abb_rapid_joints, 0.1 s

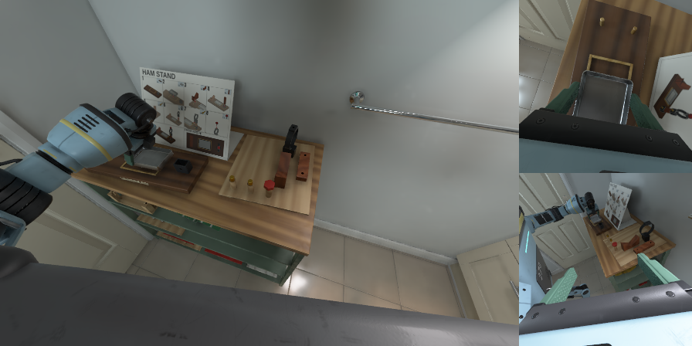R joints 33 57 43 130 -56 91 -14, 329 -319 370, 36 82 -45, 90 -43 -6, 110. L joints 88 48 -61 75 -138 100 100, 594 492 91, 7 49 -87, 99 -15 0, 89. Torso joints 425. Base. Camera 181 8 529, 64 7 -77, 11 -99 0
T_ROB_R: MoveAbsJ [32.6,57.0,43.0,130.2,-56.0,90.6,-13.7], vmax, fine, tool0;
T_ROB_R: g_MoveTo 110.0;
T_ROB_L: MoveAbsJ [88.1,47.7,-60.7,75.0,-138.4,99.9,100.2], vmax, fine, tool0;
T_ROB_L: g_MoveTo 89.3;
Set_torso [424.9];
Set_base [0.0,0.0,0.0];

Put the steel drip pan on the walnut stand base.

T_ROB_L: MoveAbsJ [88.1,46.4,-61.0,72.0,-139.3,98.3,100.0], vmax, fine, tool0;
T_ROB_L: g_MoveTo 79.5;
Set_base [0.0,0.2,0.0];
